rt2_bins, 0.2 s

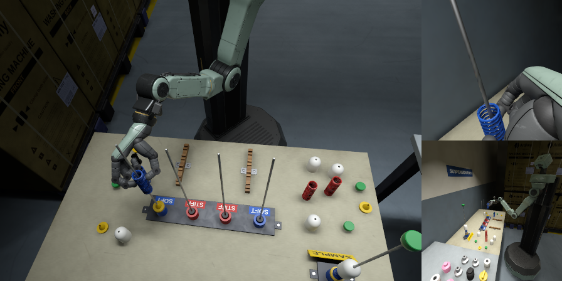R 329 -635 245, 72 -18 -67, -24 -97 -1, 12, tips 23 34 129, 23 77 130, 8 54 76, -13 52 68. Base. Camera 712 -630 888, -48 28 -83, 60 79 -8

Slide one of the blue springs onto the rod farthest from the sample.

0 128 127 89 128 128 128 255 128 128 128 128 128 128 128 128 128 128 128 128 128 128 128
